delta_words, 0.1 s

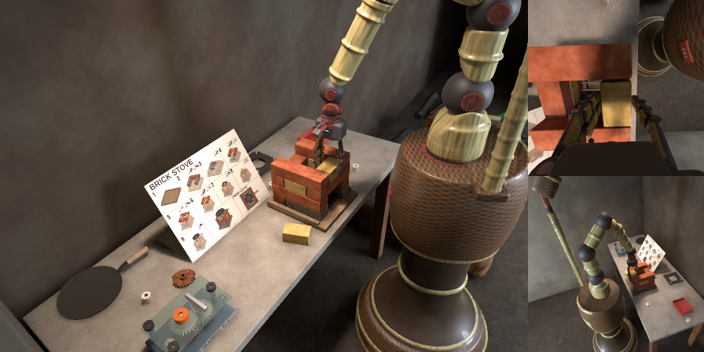R 163 755 1062, -2 100 -2, 79 0 -62, 65. Base. Camera 949, -5 59 80, 100 9 0

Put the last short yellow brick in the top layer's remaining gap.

R right 1 tipaway 0 open 14 B500500500
